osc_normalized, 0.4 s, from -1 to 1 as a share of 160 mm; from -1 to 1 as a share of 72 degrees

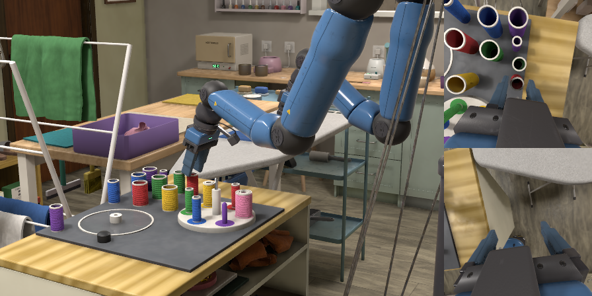R 474 -312 143, 35 -1 -94, -1 -100 0, 94. L 604 -8 85, 34 -3 -94, -9 -100 0, 40. Base. Camera -383 1543 604, 48 -84 -24, -87 -50 -1

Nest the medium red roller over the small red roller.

[0.000, 0.000, 0.000, 0.000, 0.000, 0.000, -1.00, -0.001, 0.000, -0.131, 0.000, 0.000, 0.000, 0.40, 0.000, 0.000, 0.000]
